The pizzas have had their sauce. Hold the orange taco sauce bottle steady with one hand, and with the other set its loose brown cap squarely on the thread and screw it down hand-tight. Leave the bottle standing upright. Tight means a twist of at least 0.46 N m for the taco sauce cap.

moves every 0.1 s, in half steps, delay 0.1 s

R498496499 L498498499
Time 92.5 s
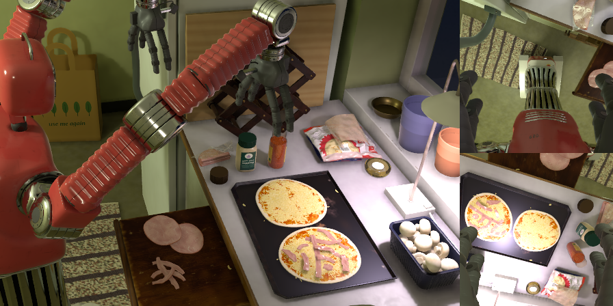C537 R529685536500600500444500583126t518426647i518574647m482574647r482426647e470666494 L455692614500600500556500417126t518574647i518426647m482426647r482574647e381662634

E496510
E485533
E474559
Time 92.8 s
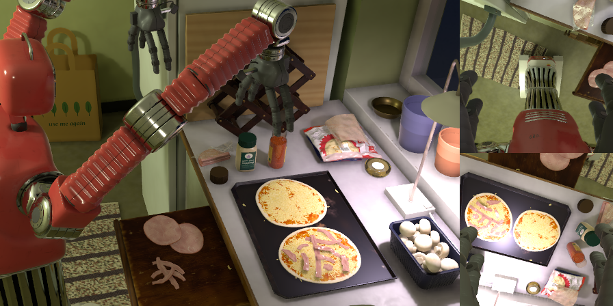C537 R529685536500600500444500583126t518426647i518574647m482574647r482426647e471666494 L455692614500600500556500417126t518574647i518426647m482426647r482574647e381662634

E467573
E471566
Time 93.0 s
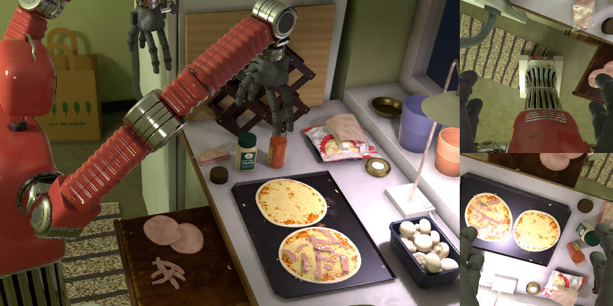C537 R529685536500600500444500583126t518426647i518574647m482574647r482426647e471666494 L455692614500600500556500417126t518574647i518426647m482426647r482574647e381662634

hold
hold
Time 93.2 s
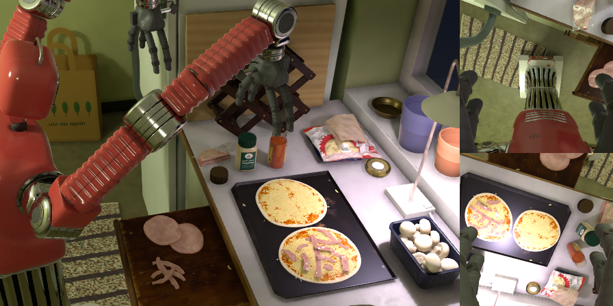C537 R529685536500600500444500583126t518426647i518574647m482574647r482426647e471666494 L455692614500600500556500417126t518574647i518426647m482426647r482574647e381662634

hold
hold
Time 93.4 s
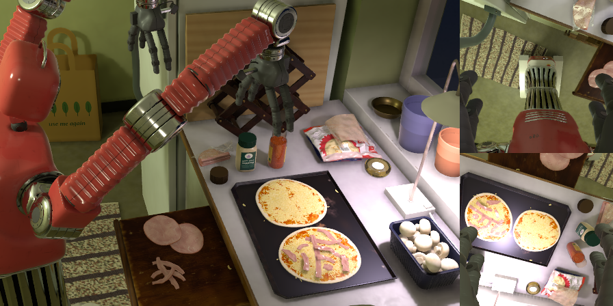C537 R529685536500600500444500583126t518426647i518574647m482574647r482426647e470666494 L455692614500600500556500417126t518574647i518426647m482426647r482574647e381662634

hold
hold
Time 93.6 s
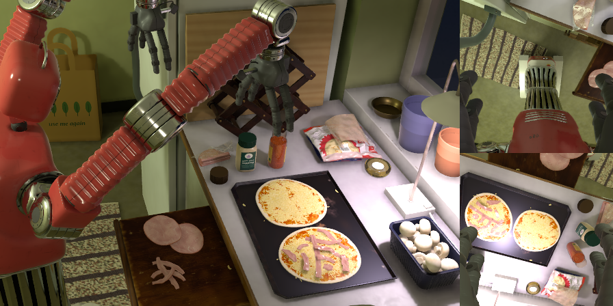C537 R529685536500600500444500583126t518426647i518574647m482574647r482426647e470666494 L455692614500600500556500417126t518574647i518426647m482426647r482574647e381662634

hold
hold
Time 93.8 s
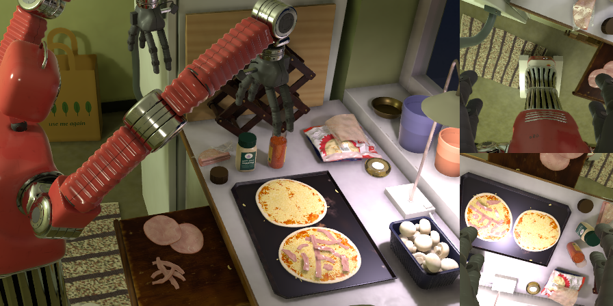C537 R529685536500600500444500583126t518426647i518574647m482574647r482426647e470666494 L455692614500600500556500417126t518574647i518426647m482426647r482574647e381662634

Le509512513
Le516520524
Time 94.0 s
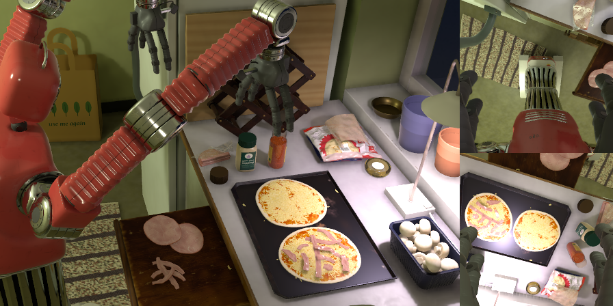C537 R529685536500600500444500583126t518426647i518574647m482574647r482426647e471666494 L455692614500600500556500417126t518574647i518426647m482426647r482574647e381663635

R498498499 Le519526527
Le518524522
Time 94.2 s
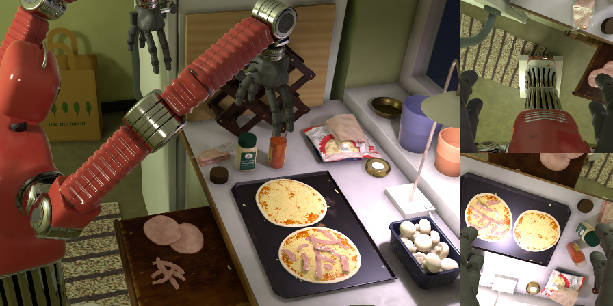C537 R529685536500600500444500583126t518426647i518574647m482574647r482426647e470666494 L455692614500600500556500417126t518574647i518426647m482426647r482574647e383665637

R499498498t500501500i500499500m500499500r500501500 L499498498t500499500i500502500m500502500r500498500e519524520
R503504503506508502500t500505500i500495500m500495500r500505500 L504504493500502500500t500495500i500505500m500505500r500495500e517518512
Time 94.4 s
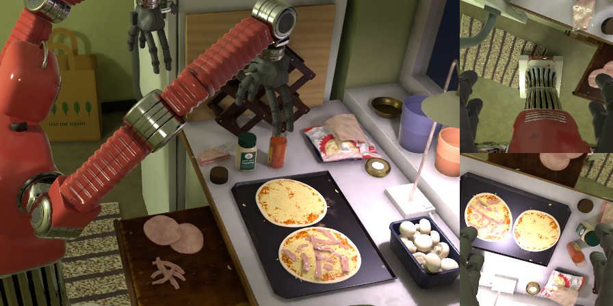C537 R529685536500600500444500583126t518426647i518574647m482574647r482426647e470666494 L455692614500600500556500417126t518574647i518426647m482426647r482574647e385668640

R509514511513518506500t500508500i500492500m500492500r500508500e520520483 L515514486501504498500t500492500i500508500m500508500r500492500
R517532520524532511500t500510500i500490500m500490500r500510500e538536470 L534534471501510498500t500490500i500509500m500510500r500490500
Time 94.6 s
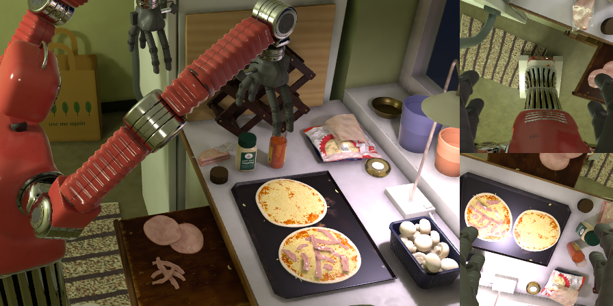C537 R529686537499600502447498585125t518429647i518570647m482570647r482430647e472667493 L456693613500600500555500417125t518571647i518430647m482430647r482570647e387669640

R526544525533542516500t500510500i500490500m500490500r500510500e549548456 L553550458501516496500t500490500i500510500m500510500r500490500
R531550530537550522500t500508500i500490500m500490500r500510500e553558456 L568570448501520496500t500492500i500511500m500510500r500490500
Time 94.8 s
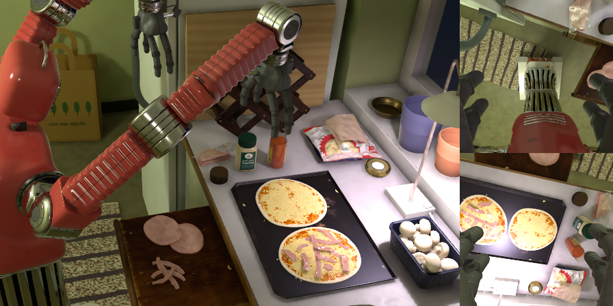C537 R531690539495599512458488590112t518436647i518564647m482564647r482436647e477672489 L460697610501600500552500415112t518564647i518436647m482436647r482564647e391670638

R532550533536550526500t500506500i500489500m500489500r500511500e546556460 L576578442502522494500t500494500i500511500m500511500r500489500
R529550534534550531500t500505500i500489500m500489500r500511500 L579584439500524494500t500495500i500511500m500511500r500489500
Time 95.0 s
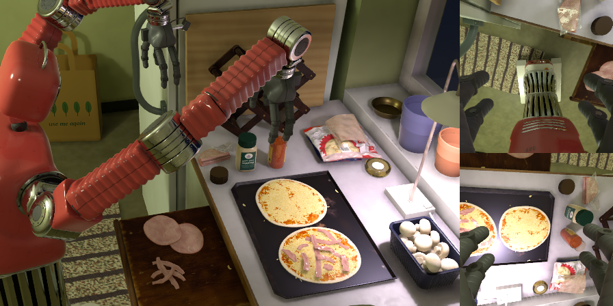C537 R535695543491596526476473593100t518442647i518558647m482558647r482442647e482678485 L467705605502600501546500411100t518559647i518443647m482442647r482558647e397673636

R527550535534548533500t500506500i500489500m500489500r500511500 L579584439500524494500t500494500i500511500m500511500r500489500
R527552535533548537500t500507500i500496500m500496500r500504500 L579586439502524494500t500493500i500511500m500511500r500489500
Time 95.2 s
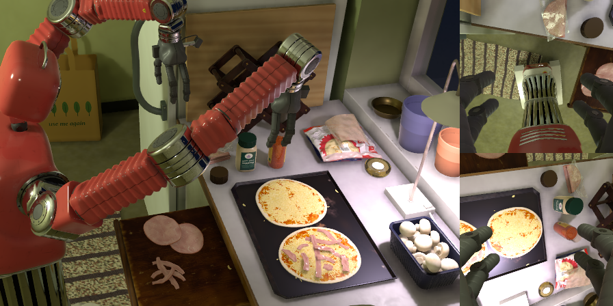C537 R538700547486591539496460592090t518445647i518551647m482551647r482449647e485683482 L476714598504600500538499407090t518555647i518449647m482449647r482551647e404678632

R527552535532546539500t500508500i500496500m500496500r500504500 L579588439502524494500t500492500i500511500m500511500r500489500
R527552535531542543500t500508500i500497500m500497500r500503500 L577588440502524494500t500492500i500505500m500505500r500495500
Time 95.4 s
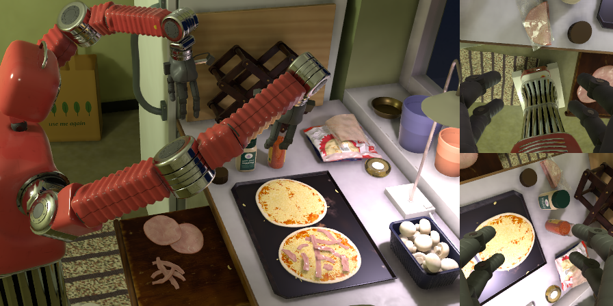C537 R540706551481584551517452586082t518449647i518547647m482547647r482453647e488688479 L484723592506600501530499405079t518551647i518456647m482456647r482544647e411683627

R526550539530540547500t500504500i500487499m500487499r500513499 L576588442502524492500t500492500i500505500m500505500r500495500
R528552540529538549500t500497500i500500499m500500499r500500499 L571582446502522492500t500491500i500504500m500504500r500496500
